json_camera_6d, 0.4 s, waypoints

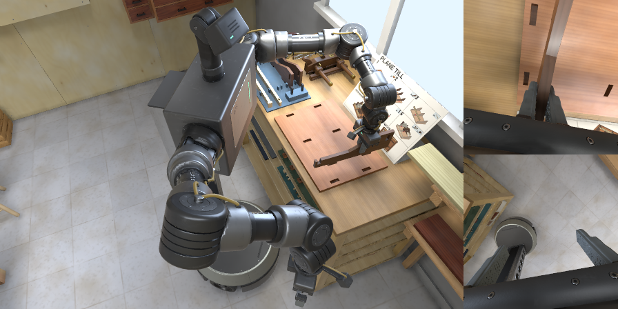R 188 325 838, 9 61 79, -30 77 -56, 110. L 528 -26 1317, 8 60 79, -27 -75 60, 14. Base. Camera 1216, -9 -61 -79
{"right": {"position": [0.188, 0.325, 0.838], "rotation": [0.950, 0.186, -0.253, -0.300, 0.772, -0.560], "gripper": 0.110}, "left": {"position": [0.528, -0.026, 1.317], "rotation": [-0.959, 0.266, -0.101, -0.272, -0.753, 0.600], "gripper": 0.014}, "base": [0.000, 0.000, 0.000]}

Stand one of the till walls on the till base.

{"right": {"position": [0.187, 0.324, 0.839], "rotation": [0.950, 0.185, -0.253, -0.300, 0.773, -0.560], "gripper": 0.110}, "left": {"position": [0.547, 0.031, 1.340], "rotation": [-0.941, 0.310, -0.139, -0.329, -0.730, 0.600], "gripper": 0.000}, "base": [0.000, 0.000, 0.000]}
